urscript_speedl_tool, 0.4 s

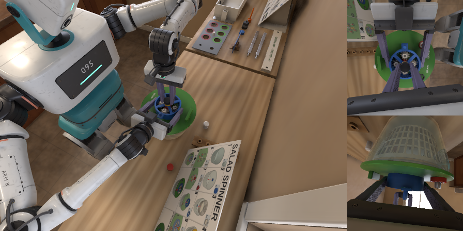R -32 592 397, 41 39 83, -90 0 45, 109. L -31 551 400, 0 100 0, -95 0 32, 29. Base. Camera 745, -1 86 51, 100 1 0

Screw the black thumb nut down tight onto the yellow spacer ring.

speedl(in_tool([0.000, 0.000, 0.000, 0.00, 0.00, 0.00]), a=5) # right
rq_move(58) # right
speedl(in_tool([0.000, -0.001, 0.001, -0.01, -0.02, 1.95]), a=5) # left
rq_move(202) # left
set_base([0.000, 0.000, 0.000])
